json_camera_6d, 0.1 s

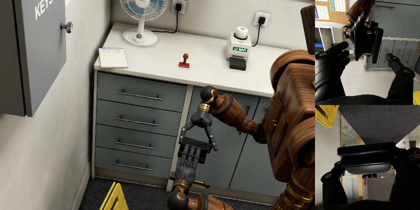R 156 164 1589, -29 91 -30, 95 26 -15, 97, tips 0 -58 146, 23 62 147, 0 57 147, -23 89 140. L 129 215 1504, 26 -52 81, -14 81 56, 92, tips 0 56 145, 23 -54 147, 0 -54 147, -23 -54 147. Camera 1949, 12 -80 -59
{"right": {"position": [0.156, 0.164, 1.589], "rotation": [0.055, 0.332, 0.942, 0.955, 0.259, -0.147], "gripper": 0.097, "thumb": [0.000, -0.058, 0.146], "index": [0.023, 0.062, 0.147], "middle": [0.000, 0.057, 0.147], "ring": [-0.023, 0.089, 0.140]}, "left": {"position": [0.129, 0.215, 1.504], "rotation": [0.955, 0.263, -0.136, -0.144, 0.813, 0.564], "gripper": 0.092, "thumb": [0.000, 0.056, 0.145], "index": [0.023, -0.054, 0.147], "middle": [0.000, -0.054, 0.147], "ring": [-0.023, -0.054, 0.147]}}

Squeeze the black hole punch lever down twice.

{"right": {"position": [0.156, 0.163, 1.589], "rotation": [0.054, 0.333, 0.941, 0.955, 0.259, -0.147], "gripper": 0.082, "thumb": [0.000, -0.024, 0.145], "index": [0.023, 0.027, 0.147], "middle": [0.000, 0.023, 0.145], "ring": [-0.023, 0.089, 0.140]}, "left": {"position": [0.137, 0.201, 1.526], "rotation": [0.954, 0.272, -0.129, -0.152, 0.805, 0.574], "gripper": 0.082, "thumb": [0.000, 0.050, 0.145], "index": [0.023, -0.050, 0.147], "middle": [0.000, -0.050, 0.147], "ring": [-0.023, -0.050, 0.147]}}
